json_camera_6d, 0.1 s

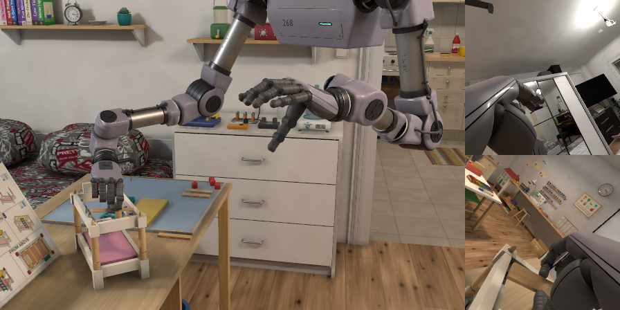R -299 145 1287, 3 99 -11, 33 -11 -94, 7, tips 16 30 108, 22 60 109, 5 44 64, -12 42 57, -28 39 52. L 51 -57 905, -77 61 -16, 41 68 61, 96, tips 15 12 123, 26 -105 124, 5 -106 125, -16 -106 122, -40 -102 103. Base. Camera 679, 0 -96 -28
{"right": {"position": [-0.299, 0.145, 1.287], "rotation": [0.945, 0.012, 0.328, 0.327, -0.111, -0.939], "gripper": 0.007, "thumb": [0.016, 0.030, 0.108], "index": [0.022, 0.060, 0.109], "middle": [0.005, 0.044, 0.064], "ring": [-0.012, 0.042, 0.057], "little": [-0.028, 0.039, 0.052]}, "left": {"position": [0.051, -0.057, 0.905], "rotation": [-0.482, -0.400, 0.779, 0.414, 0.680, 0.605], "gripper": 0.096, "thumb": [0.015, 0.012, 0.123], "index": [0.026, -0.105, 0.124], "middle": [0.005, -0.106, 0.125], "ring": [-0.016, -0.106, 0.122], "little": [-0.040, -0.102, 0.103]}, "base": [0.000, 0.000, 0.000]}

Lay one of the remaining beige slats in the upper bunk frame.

{"right": {"position": [-0.297, 0.151, 1.290], "rotation": [0.944, 0.011, 0.329, 0.329, -0.108, -0.938], "gripper": 0.000, "thumb": [0.017, 0.033, 0.107], "index": [0.022, 0.056, 0.107], "middle": [0.005, 0.044, 0.064], "ring": [-0.012, 0.042, 0.057], "little": [-0.027, 0.039, 0.052]}, "left": {"position": [0.051, -0.057, 0.905], "rotation": [-0.482, -0.401, 0.779, 0.414, 0.679, 0.606], "gripper": 0.096, "thumb": [0.015, 0.012, 0.123], "index": [0.026, -0.105, 0.124], "middle": [0.005, -0.106, 0.125], "ring": [-0.016, -0.106, 0.122], "little": [-0.040, -0.102, 0.103]}, "base": [0.000, 0.000, 0.000]}
